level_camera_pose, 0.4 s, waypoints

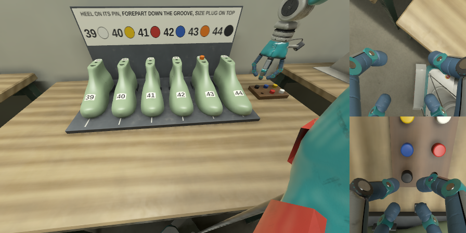R 365 233 503, 0 100 0, -64 -1 -77, 31, tips 0 -22 123, 23 0 123, 0 22 123, -22 0 123. L -448 86 -58, -20 95 23, 4 -23 97, 65, tips 0 39 123, 39 0 123, 0 -39 123, -39 0 123. Base. Head -40 43. Camera 310, 0 68 73, 100 0 0
R591558376500600500436499423031t500500500i500500500m500500500r500500500 L388522235480595523504477597065t500500500i500500500m500500500r500500500 B500500500 E500500

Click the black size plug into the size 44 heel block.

R592564376500600500435500424031 Lt500499500m500501500
